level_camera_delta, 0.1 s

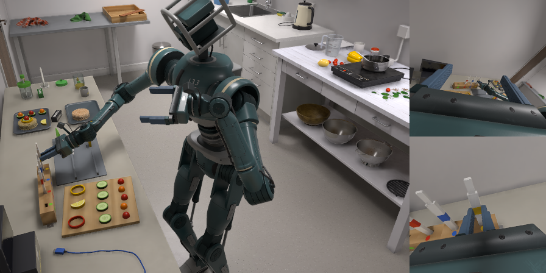R -682 880 1298, -86 34 -37, -40 0 92, 17. L -159 473 972, -99 7 16, 13 -32 94, 110. Base. Camera 1804, 0 51 86, 100 0 0

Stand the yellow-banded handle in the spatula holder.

R500502500500500500483 L500500500 B500500500
